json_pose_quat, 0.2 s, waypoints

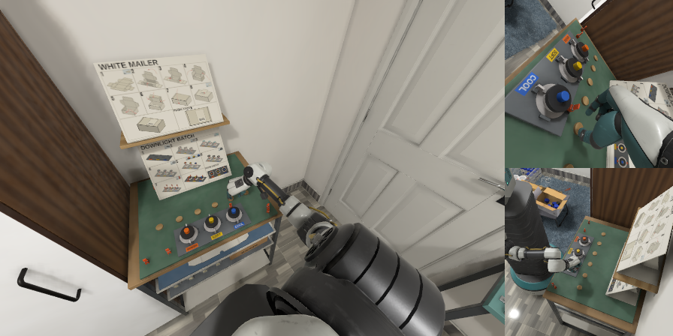R 493 -354 90, 32 -8 -94, 39 92 5, 15, tips 15 26 125, 15 68 126, 6 44 74, -10 40 65, -21 39 60. Base. Head -43 42. Camera 53 -62 753, 54 -50 -67, -68 -73 0
{"arm": {"position": [0.493, -0.354, 0.090], "rotation": [0.166, 0.199, 0.966, -0.006], "gripper": 0.015, "thumb": [0.015, 0.026, 0.125], "index": [0.015, 0.068, 0.126], "middle": [0.006, 0.044, 0.074], "ring": [-0.010, 0.040, 0.065], "little": [-0.021, 0.039, 0.060]}, "base": [0.000, 0.000, 0.000], "head": [-0.749, 0.732]}

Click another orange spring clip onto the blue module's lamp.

{"arm": {"position": [0.495, -0.401, 0.092], "rotation": [0.165, 0.280, 0.946, -0.010], "index": [0.015, 0.068, 0.125], "middle": [0.006, 0.043, 0.074], "ring": [-0.010, 0.040, 0.066]}}
